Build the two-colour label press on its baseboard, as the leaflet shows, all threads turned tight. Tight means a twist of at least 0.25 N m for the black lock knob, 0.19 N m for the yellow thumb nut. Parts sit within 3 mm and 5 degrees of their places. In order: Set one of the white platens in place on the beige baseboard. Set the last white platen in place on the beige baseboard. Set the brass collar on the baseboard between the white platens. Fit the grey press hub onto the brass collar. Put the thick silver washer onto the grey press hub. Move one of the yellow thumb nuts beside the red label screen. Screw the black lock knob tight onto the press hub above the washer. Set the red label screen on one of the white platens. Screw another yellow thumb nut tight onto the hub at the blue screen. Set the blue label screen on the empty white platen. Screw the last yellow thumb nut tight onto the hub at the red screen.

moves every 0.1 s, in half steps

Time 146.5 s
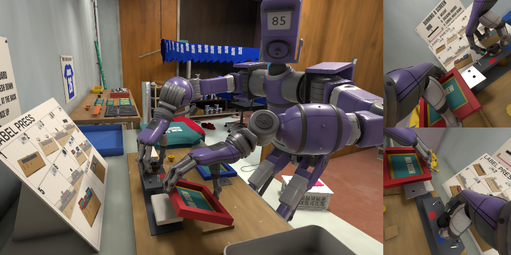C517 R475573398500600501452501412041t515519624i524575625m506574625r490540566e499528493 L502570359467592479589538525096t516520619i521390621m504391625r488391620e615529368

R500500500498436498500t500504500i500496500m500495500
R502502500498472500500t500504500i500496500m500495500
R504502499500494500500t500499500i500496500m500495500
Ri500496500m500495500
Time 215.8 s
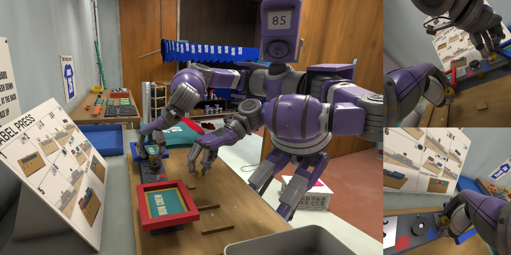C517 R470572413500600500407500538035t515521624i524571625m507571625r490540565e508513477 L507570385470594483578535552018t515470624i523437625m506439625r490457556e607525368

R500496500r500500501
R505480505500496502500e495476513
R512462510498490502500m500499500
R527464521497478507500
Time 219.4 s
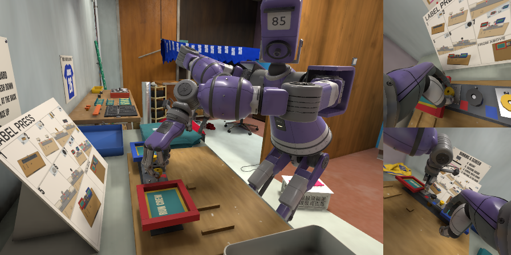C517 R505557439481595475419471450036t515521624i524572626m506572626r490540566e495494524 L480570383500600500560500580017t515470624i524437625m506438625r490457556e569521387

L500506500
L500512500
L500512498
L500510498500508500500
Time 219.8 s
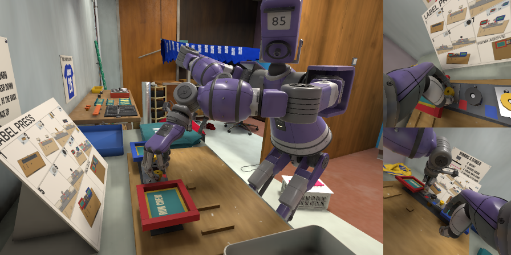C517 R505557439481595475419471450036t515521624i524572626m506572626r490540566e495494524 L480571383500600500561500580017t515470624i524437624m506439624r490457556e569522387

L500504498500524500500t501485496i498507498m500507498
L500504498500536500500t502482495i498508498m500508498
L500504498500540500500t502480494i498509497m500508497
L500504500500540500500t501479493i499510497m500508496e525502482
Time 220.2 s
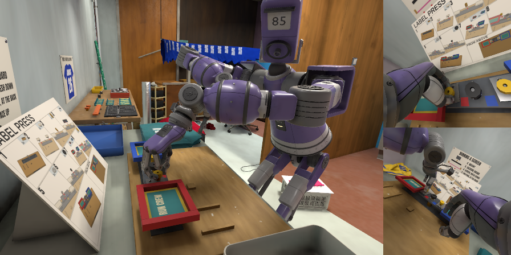C517 R505556439481595475419471450036t515521624i524572626m506572626r490540566e495494524 L480571383500600500576500565017t516470625i523437625m506440625r490457556e573522384

L500504500500540500500
L500504500502542500500
L500504500502542500500
L500504500500540500500
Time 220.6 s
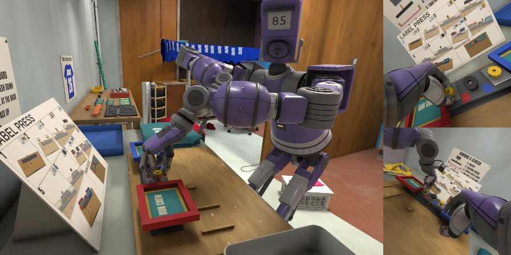C517 R505557439481595475419471450036t515521624i524572626m506572626r490540566e495494524 L479571383500600500593500537017t516470624i523437625m507439625r490457556e577523381

L500504500500540500500
L500504500500540500500
L500504500500540500500e503504497
L500504500502540500500
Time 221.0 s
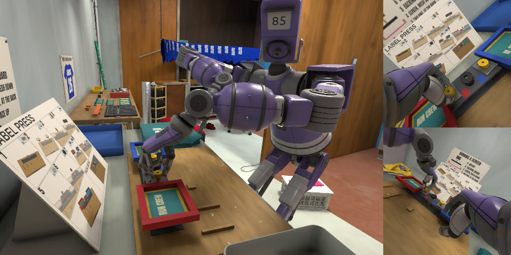C517 R505557439481595475419471450036t515521624i524572626m506572626r490540566e495494524 L479571383500600500599500512017t516470624i523437625m507439624r490457556e578524380

L500504500502540500500
L500504500500540500500
L500504500500540500500
L500504500500540500500
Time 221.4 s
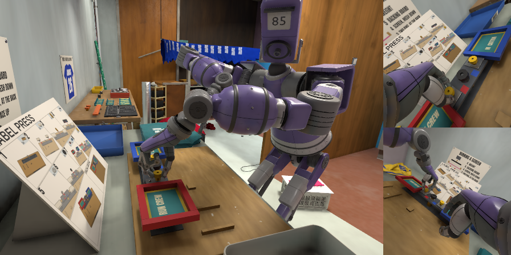C517 R505556439481595475419471450036t515521624i524572626m506572626r490540566e495494524 L479571383500600500598500480017t516470624i523437625m507439625r490457556e577526381

L500504500500542500500t499480494m499508497
L500504502500532500500t499490497i499505498m499504498
L500502502500516500500t500501500i500501500m500501500
L500502500i500499500m501499500
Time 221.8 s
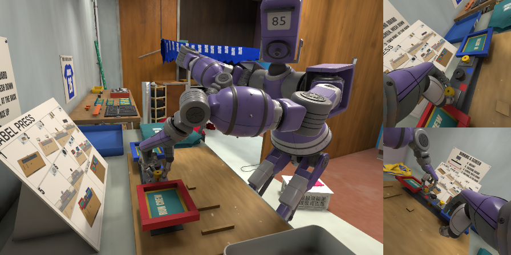C517 R505557439481595475419471450036t515521624i524572626m506572626r490540566e495494524 L479571383499600500593501463019t516471624i523436625m506439625r490457556e573527384

Lt500501500i500498500m501498500
Lt500501500i500498500m500498500
Lt500502500i500497500m500497500
L487500497500494500500t500509500i500491500m500489500r500501504
L465500489500482500500t499514500i500486500m500484500r500502506
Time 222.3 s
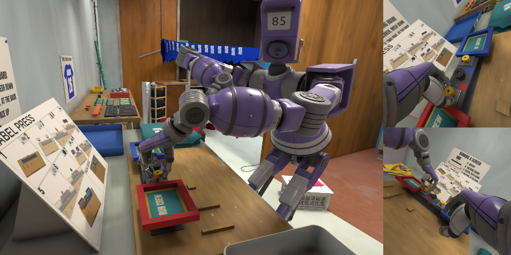C517 R505557439481595475419471450036t515521624i524572626m506572626r490540566e495494524 L479572383500600500593500463024t516473624i523433625m507436625r490457556e572527384

L450498488500474500500t499517500i500483500m499482500r500503507
L455498489498472500500i500489500r500501505
L465498497498472500500t500507499r500500504
L472500504498470500500t500504499r500500503
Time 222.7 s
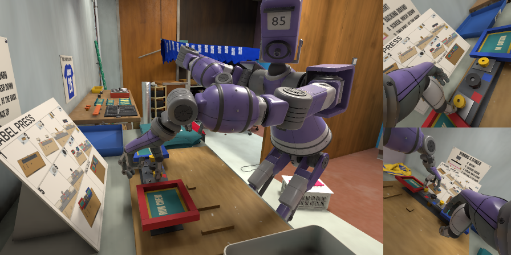C517 R505557439481595475419471450036t515521624i524572626m506572626r490540566e495494524 L470572381500600500599500483061t514492624i523416625m506416625r490460564e565525391

L480500511500470500500t501501500e495488505
L485500514500472502500
L492500518500474502500t506496501
L499500525500478500500t509495501
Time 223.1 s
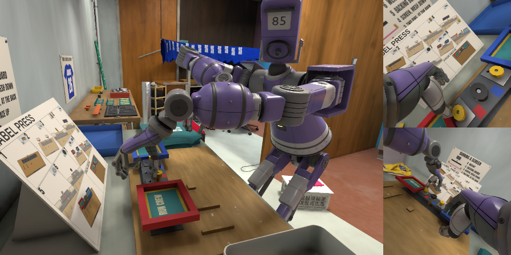C517 R505557439481595475419471450036t515521624i524572626m506572626r490540566e495494524 L467572382499600499600501503062t506492623i523416625m506416625r490460566e564524391

L508500527502484500500t513497501
L519502529t517501501
L527502521t518509502
L533504501t511512501
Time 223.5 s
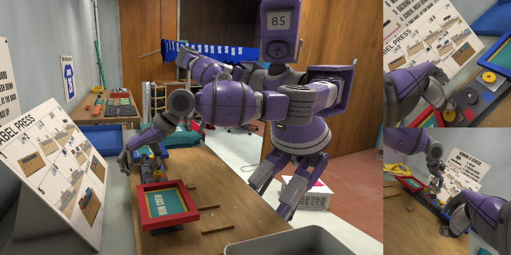C517 R505557440481595475419471450036t515521624i524572626m506572626r490540566e495494524 L469571386500600500600500510055t520486624i523416625m506416625r490460566e568523388

L528502488500498500500t501507500
L519502482t494501500
L509500477t492499500
L499500476
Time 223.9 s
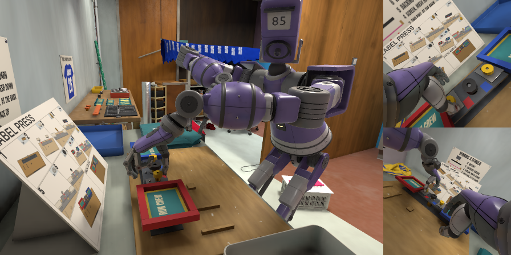C517 R505557440481595475419471450036t515521624i524572626m506572626r490540566e495494524 L473572383500600500599500511062t521493625i523416625m506416625r490460566e572523384

L490500473t493497500
L481500480t493495499
L476500491t494493499
L471500500
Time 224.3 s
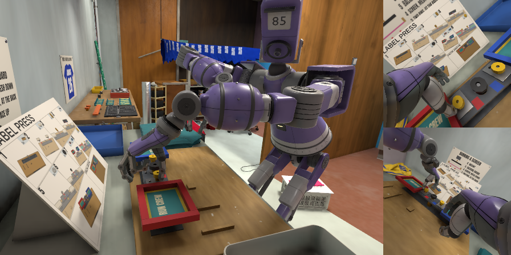C517 R505557439481595475419471450036t515521624i524572626m506572626r490540566e495494524 L471572379500600500599500511063t512494624i523416625m506416625r490460566e569524387

L474500512t500493500
L482500520t502496501
L489500525t505496501
L498500529t508498501e503494497
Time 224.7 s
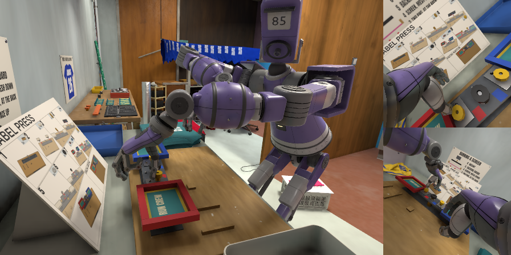C517 R505557439481595475419471450036t515521624i524572626m506572626r490540566e495494524 L467572381500600500599500511056t507486624i523416625m506416625r490460566e565524391

L506502529t510501501e514492489
L517504523t510506501
L527504511t508510501
L531504500t504511500
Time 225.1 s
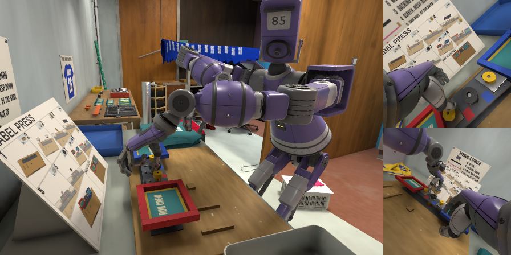C517 R505557440481595475419471450036t515521624i524572626m506572626r490540566e495494524 L469572386499600500599501510052t519483624i523416625m506416625r490460566e568522388

L528502488t500512500
L520502479t497510500
L509500476t496506500
L501500475t495502500
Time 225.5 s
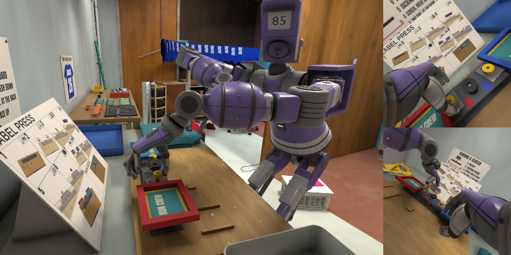C517 R505557439481595475419471450036t515521624i524572626m506572626r490540566e495494524 L473572383500600500599500511065t519496624i523416625m506416625r490460566e572523384

L491500477t496498500
L482500483t496495500
L476500493t498494500
L474500502t499493500
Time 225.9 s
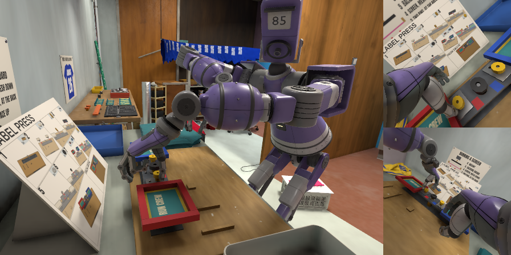C517 R505556439481595475419471450036t515521624i524572626m506572626r490540566e495494524 L471572379500600500599500511066t513497624i523416625m506416625r490460566e569523387

L476500511t501492500
L480500521t503491500
L487500527t506491500
L497500531t509493501
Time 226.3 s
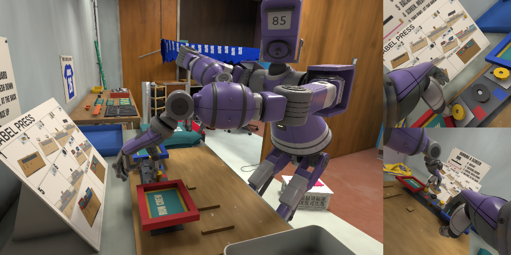C517 R505557439481595475419471450036t515521624i524572626m506572626r490540566e495494524 L467572381500600500599500510058t506488623i523416625m506416625r490460566e565523390

L507500531t513497501
L518504525t512504501
L525504511t509509501e523494475
L529504500t504510501e527492474
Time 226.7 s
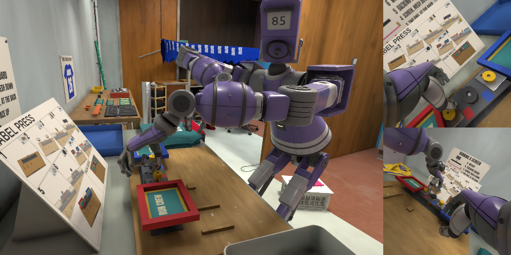C517 R505557440481595475419471450036t515521624i524572626m506572626r490540566e495494524 L469572386500600500599500510053t520484624i523416625m506416625r490460566e568523387

L525500491t500509501
L519500482t497508500
L512502481t495506500
Lt494503500
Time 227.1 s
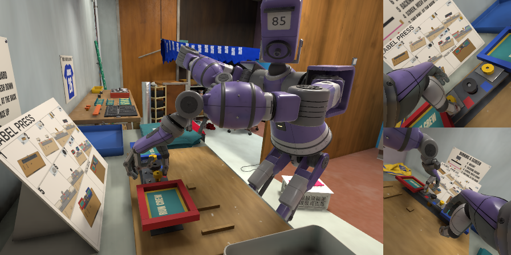C517 R505557439481595475419471450036t515521624i524572626m506572626r490540566e495494524 L474572383500600500599500511063t521494625i523416625m506416625r490460566e572522384

Lt494500500
Lt496497500
Lt498496500
L499500494
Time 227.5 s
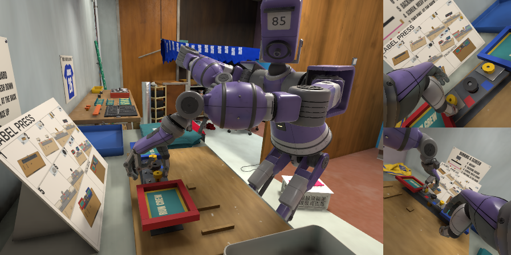C517 R505557439481595475419471450036t515521624i524572626m506572626r490540566e495494524 L474572383500600500599500511063t515494625i523416625m506416625r490460566e573522384

L497500484t499496499
L489500478
L481500480t498494499
L473498489t498493500
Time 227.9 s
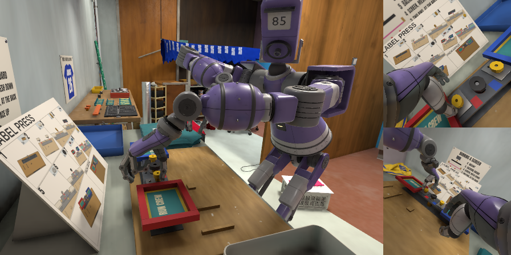C517 R505556439481595475419471450036t515521624i524572626m506572626r490540566e495494524 L472572379500600500599500511064t515495624i523416625m506416625r490460566e570523386

L471498500
L474500512t501493501
L478500521t503493501
L488500529t505495501
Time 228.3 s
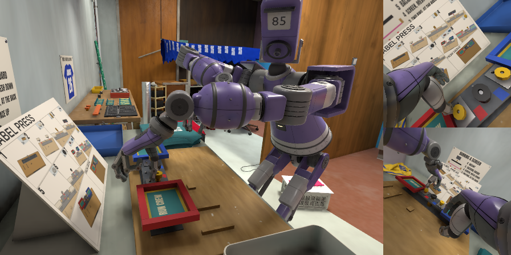C517 R505557439481595475419471450036t515521624i524572626m506572626r490540566e495494524 L467572380500600500599500510058t510488624i523416625m506416625r490460566e565523391

L497500531
L508502529t508502500
L519502522t507506500
L527502511t505509500
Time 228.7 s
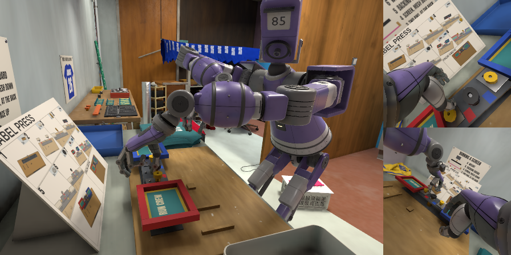C517 R505557440481595475419471450036t515521624i524572626m506572626r490540566e495494524 L468572386499600500599501510051t518482624i523416625m506416625r490460566e567523389

L529502500t502511500
L526502488t499511500
L522502479t497509500e523494483
L513502475t495506500
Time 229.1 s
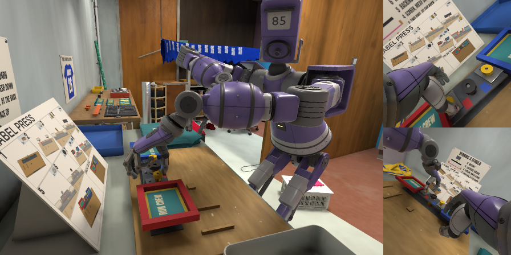C517 R505556439481595475419471450036t515521624i524572626m506572626r490540566e495494524 L473572383500600500599500511063t520494624i523416625m506416625r490460566e572523384

L502500473t494503500
L491502477t495500500
L480500482t497498500
L474500491t499496500
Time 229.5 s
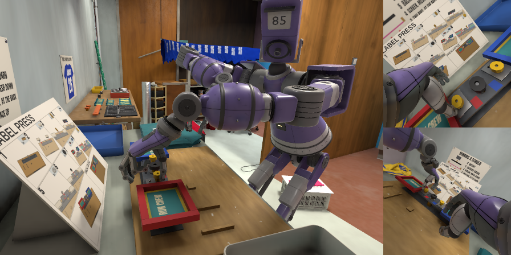C517 R505557439481595475419471450036t515521624i524572626m506572626r490540566e495494524 L471572379500600500599500511066t514497624i523416625m506416625r490460566e570523386

L473498500t501494500
L476500511t502493500
L480500521t504493501
L486500530t506493501
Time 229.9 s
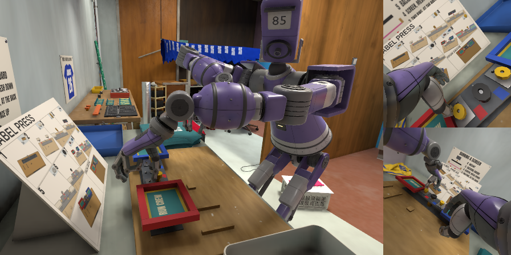C517 R505557439481595475419471450036t515521624i524572626m506572626r490540566e495493524 L467572380500600500599500510060t508491624i523416625m506416625r490460566e565523391

L497500533t509494501
L507502533t512498501
L519502529t514504501
L527504513t510508501
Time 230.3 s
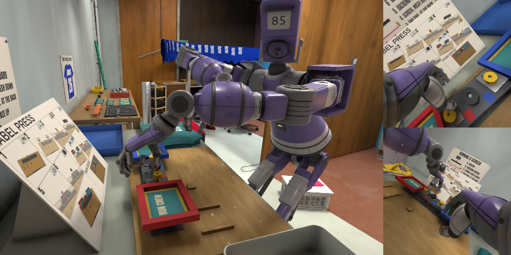C517 R505557440481595475419471450036t515521624i524572626m506572626r490540566e495493524 L468572386500600500599500510052t517482624i523416625m506416625r490460566e567523389

L530502498t504509500
L524500489t497505500
L520500481t494504499e517494482
L511502477t493502500
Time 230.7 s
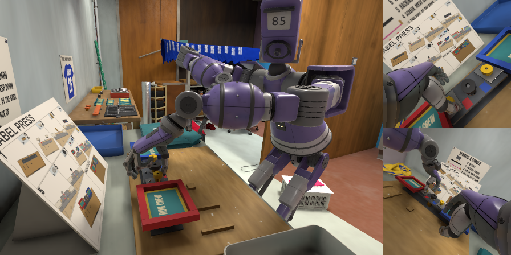C517 R505557440481595475419471450036t515521624i524572626m506572626r490540566e495494524 L473573384500600500599500511061t521492624i523416625m506416625r490460566e572522384

L502500473t492501500
L490500473t492499500
L479500478t493497500
L474500491t497496500
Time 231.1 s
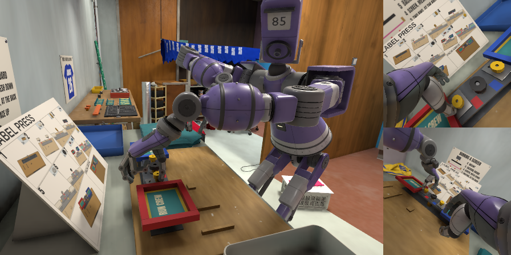C517 R505556439481595475419471450036t515521624i524572626m506572626r490540566e495494524 L471573379500600500599500511063t512494624i523416625m506416625r490460566e570523386

L474500502
L476500511t501496500
L480500519t503496500
L487500525t506496500
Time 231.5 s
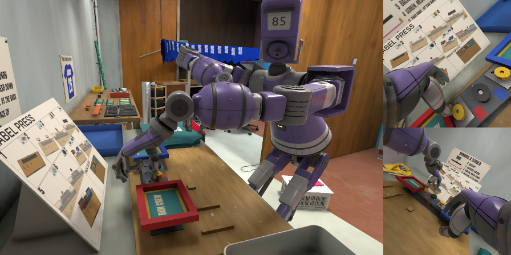C517 R505557439481595475419471450036t515521624i524572626m506572626r490540566e495494524 L467573381500600500599500510059t507490624i523416625m506416625r490460566e565523391

L499500531t508497500
L509502531t510501501
L520502524t511506501
L527504513t509510501
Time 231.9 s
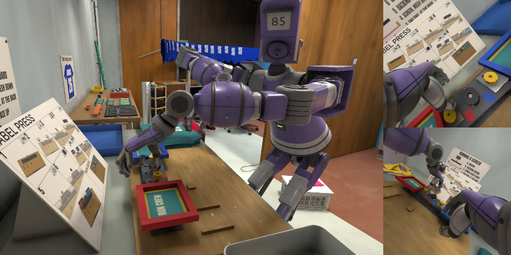C517 R505557440481595475419471450036t515521624i524572626m506572626r490540566e495494524 L468572386500600500599500510053t518483624i523416625m506416625r490460566e567523389

L531504500t504511500
L528502488t501509500e527492476
L520500481t498506500
L512500481t496503500
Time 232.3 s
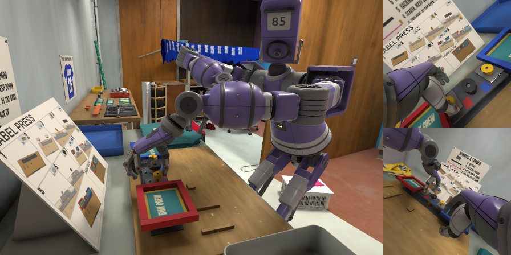C517 R505557439481595475419471450036t515521624i524572626m506572626r490540566e495494524 L473573384499600500599501511064t520494624i523416625m506416625r490460566e572522384

Lt495498500
hold
Lt498497500
Lt498497500
L502500500500494500500t499499500i500505500m500505500
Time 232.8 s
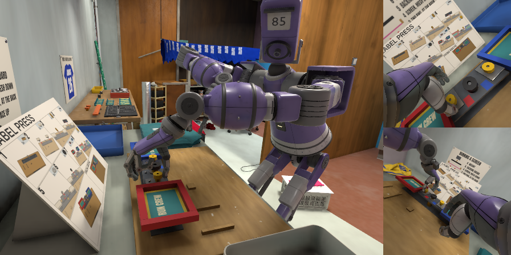C517 R505556439481595475419471450036t515521624i524572626m506572626r490540566e495494524 L474573383500600500599500511063t516493624i523416625m506416625r490460566e573522384

L504498501500482500500
L508498500500468500500i500505500
L510498500500458500500i500505500m500504500
L513498501500452500500i500505500m500504500
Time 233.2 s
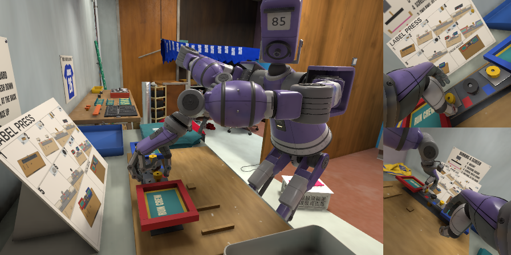C517 R505557439481595475419471450036t515521624i524572626m506572626r490540566e495494524 L475573383500600500595500531057t515493624i523421625m506421625r490460566e574520383

L511498502500450500500m500504500
L511498502500450500500i500504500m500504500e491488508
L511498502500452500500i500504500m500504500e488488511
L511498502500458500500i500504500m500504500e486490511
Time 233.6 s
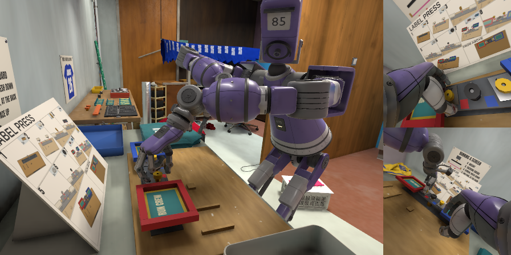C517 R505557439481595475419471450036t515521624i524572626m506572626r490540566e495494524 L478572383499600500578500563051t515492624i523427625m506426625r490460566e572518384

L507500503500468500500i501504500m500504500e488496511
L504500501500480500500i501504500m500504500
L502502500i500504500m500504500
Li500504500m500504500
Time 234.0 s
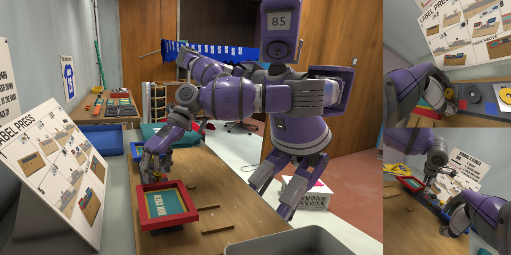C517 R505557439481595475419471450036t515521624i524572626m506572626r490540566e495494524 L479572383499600500567501574046t515492624i524432625m506431625r490460566e570518386

L500502500i500504500m500504500
Li500504500m500504500
Li500504500m500504500
Li500504500m500504500
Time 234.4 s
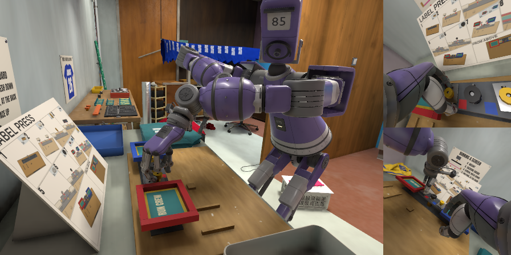C517 R505557439481595475419471450036t515521624i524572626m506572626r490540566e495494524 L479572383499600500567501574041t515492624i524436625m506436625r490460566e570518386

Li500504500m500504500
L500500500500518498500i500499500m500504500
L500500502500548498500t500492500i499501499m500501499
L502502502500572500500t500483499i499505498m500504498r500499498e535502472
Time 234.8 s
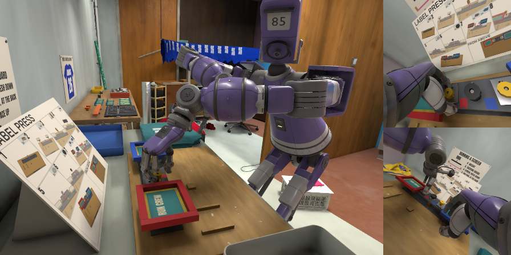C517 R505557439481595475419471450036t515521624i524572626m506572626r490540566e495494524 L479572383500600500578500563038t515491624i524437625m506438625r490460566e572518384

L500502502502582502500t501473497i498511497m500509496r500500497
L500500502502582500500t502473495i498513496m500512495r500500497
L500500502502580500500t502481495r500500497
L502500502500580500500t502480494i498518495m499515495r500500497
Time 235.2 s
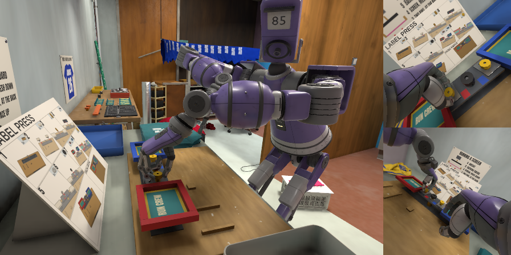C517 R505557439481595475419471450036t515521624i524572626m506572626r490540566e495494524 L479573383500600500600500509017t516473623i523439625m506441624r490460562e577521380

L503500503500582500500i497519495
L503500503502580500500t501481494i497519494m499515494r500500497
L504502501502574498500t501480493
L504502501500564498500t500486496i498512496m500508496
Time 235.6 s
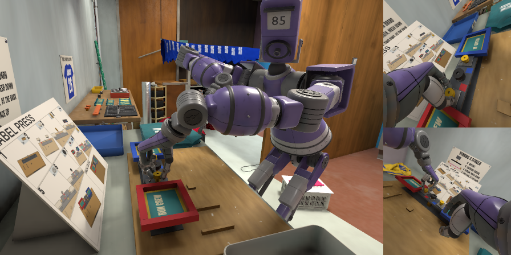C517 R505557439481595475419471450036t515521624i524572626m506572626r490540566e495494524 L478572383500600500589500454016t516473624i524441626m505444625r490460559e570526386

L506500501500538500500t500496499i499502499m500502499r500500501
Lt500501500i500499500m500499500r500500502
Lt500501500i500498500m500498500
Lt500502500i500499500m500499500
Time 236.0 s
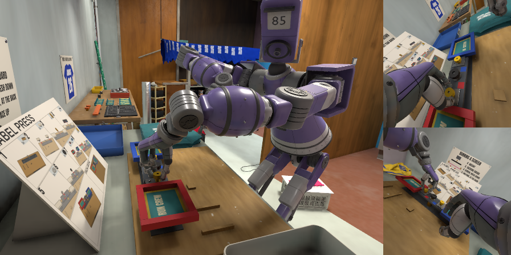C517 R505557439481595475419471450036t515521624i524572626m506572626r490540566e495494524 L479572383499600500580501440020t516474624i524439627m505441626r490460560e565525390

Lt500503500i499499499m500498499
Lt500507500i500492499m500491499r500500501
Lt499506501i500488499m501486499r500500503
Lt499503501i500489499r500500504
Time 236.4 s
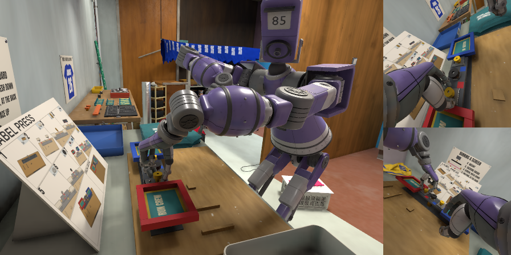C517 R505557439481595475419471450036t515521624i524572626m506572626r490540566e495494524 L479572383499600500580501440029t516479623i524434626m505435625r490460561e566525390

Li500496500m501495501r500500504
Li500501500
L500500500t499502500
L500498498500492498500m500501500r500500501
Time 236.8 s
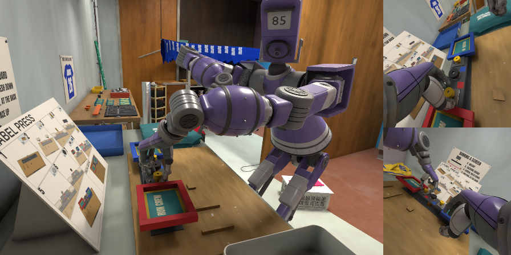C517 R505557439481595475419471450036t515521624i524572626m506572626r490540566e495494524 L479572383500600500580500440037t516479624i524427626m506427626r490460565e565525390

L500498498500466498500t498502500
L500500500500440500500e560494446
L502500502500424502500t500499500
L502500502500420502500t501498500
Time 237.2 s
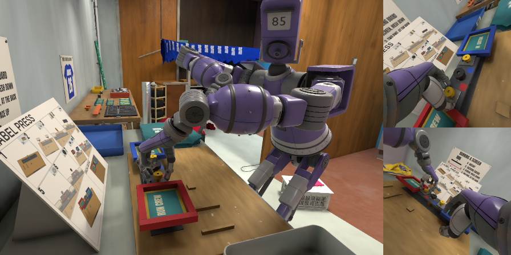C517 R505557439481595475419471450036t515521624i524572626m506572626r490540566e495494524 L479572383501600499594499466038t514481624i524428625m506428626r490460566e575524382

L498498502502416502500t501497500
L498500502502416502500
L498498502500414502500
L498498502500412500500t500499500i500502500m500503500e476478520
